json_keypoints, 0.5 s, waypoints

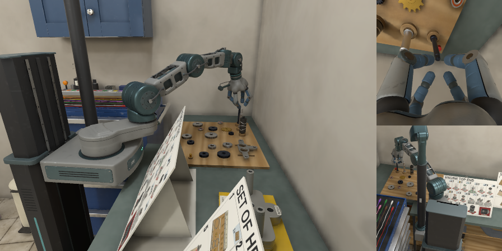R 609 569 949, 24 25 -94, 39 86 33, 34, tips 0 -26 158, 26 0 157, 0 26 157, -26 0 157. Base. Camera 447 -700 1292, -10 93 -36, 99 11 0
{"arm": {"points": [580.0, 538.4, 1061.2, 598.6, 545.9, 939.9, 619.3, 592.0, 957.8], "thumb": [0.0, -26.4, 157.9], "index": [26.3, 0.0, 157.4], "middle": [0.0, 26.2, 157.4], "ring": [-26.2, 0.0, 157.4]}, "base": [0.0, 0.0, 0.000]}

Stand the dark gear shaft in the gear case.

{"arm": {"points": [576.2, 537.2, 1023.9, 594.8, 544.7, 902.6, 615.6, 591.1, 920.6], "thumb": [0.0, -26.6, 158.0], "index": [26.6, 0.0, 157.5], "middle": [0.0, 26.5, 157.5], "ring": [-26.6, 0.0, 157.5]}}
